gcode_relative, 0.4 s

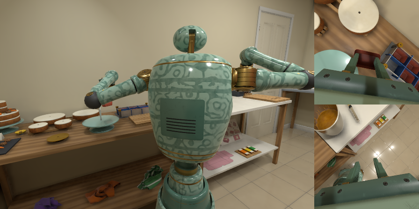R 409 -293 1110, 40 1 -91, 25 -96 9, 40. L 189 640 1011, 14 43 -89, 95 -30 1, 46. Base. Camera -697 -114 1222, 91 35 -22, 35 -93 -3

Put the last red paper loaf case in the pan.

T2 G91 G1 X98.5 Y-39.1 Z-14.2 A3.8 B-1.1 C-17.4 S46.6
